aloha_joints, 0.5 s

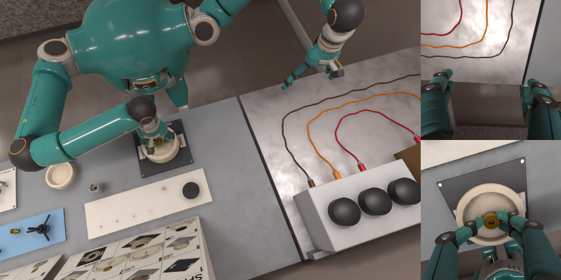R joints 120 45 -67 116 102 -98 -160, 386 -20 70, -3 -4 -100, -20 -98 4, 23, tips 0 -21 145, 12 18 147, -12 21 147. L joints 57 133 -24 98 -51 92 -83, 387 483 207, 0 0 -100, 0 -100 0, 126, tips 0 75 145, 12 -74 147, -12 -74 147. Torso joints 349. Base. Camera 727 82 840, -35 8 -93, 29 96 -3
[0.989, 2.325, -0.411, 1.714, -0.898, 1.603, -1.457, 1.00, 0.000, 0.075, 0.145, 0.012, -0.074, 0.147, -0.012, -0.074, 0.147, 2.089, 0.783, -1.165, 2.020, 1.777, -1.707, -2.786, 0.18, 0.000, -0.021, 0.145, 0.012, 0.018, 0.147, -0.012, 0.021, 0.147, 0.349, 0.000, 0.000, 0.000]

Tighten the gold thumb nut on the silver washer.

[0.990, 2.325, -0.414, 1.715, -0.898, 1.602, -1.458, 1.00, 0.000, 0.075, 0.145, 0.012, -0.074, 0.147, -0.012, -0.074, 0.147, 2.103, 0.807, -1.186, 2.022, 1.798, -1.663, -2.251, 0.02, 0.000, 0.004, 0.134, 0.012, 0.002, 0.140, -0.012, 0.002, 0.140, 0.349, 0.000, 0.000, 0.000]
